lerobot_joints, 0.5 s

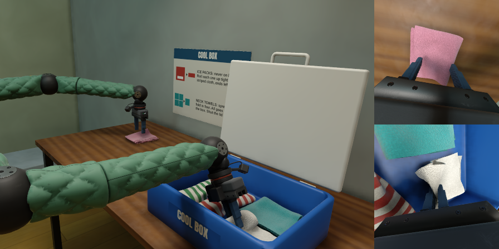R joints 108 96 -109 87 -122 88 0, 533 -1005 58, -7 -50 -86, -12 -86 50, 8. L joints 93 5 -96 61 96 -86 42, 934 -142 57, 0 0 -100, 22 98 0, 69. Torso joints 526. Camera -76 -1317 525, 74 61 -27, 64 -77 3
{"right_j1.pos": 108.2, "right_j2.pos": 96.2, "right_j3.pos": -108.9, "right_j4.pos": 87.2, "right_j5.pos": -122.3, "right_j6.pos": 88.4, "right_j7.pos": -0.1, "right_grip.pos": 7, "left_j1.pos": 93.3, "left_j2.pos": 5.0, "left_j3.pos": -96.5, "left_j4.pos": 60.6, "left_j5.pos": 95.8, "left_j6.pos": -85.9, "left_j7.pos": 42.5, "left_grip.pos": 63, "t1.pos": 526.1}

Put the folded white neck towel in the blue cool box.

{"right_j1.pos": 108.3, "right_j2.pos": 95.9, "right_j3.pos": -108.5, "right_j4.pos": 87.3, "right_j5.pos": -122.1, "right_j6.pos": 89.4, "right_j7.pos": 0.2, "right_grip.pos": 35, "left_j1.pos": 93.3, "left_j2.pos": 5.0, "left_j3.pos": -96.5, "left_j4.pos": 60.6, "left_j5.pos": 95.8, "left_j6.pos": -85.9, "left_j7.pos": 42.5, "left_grip.pos": 63, "t1.pos": 526.1}
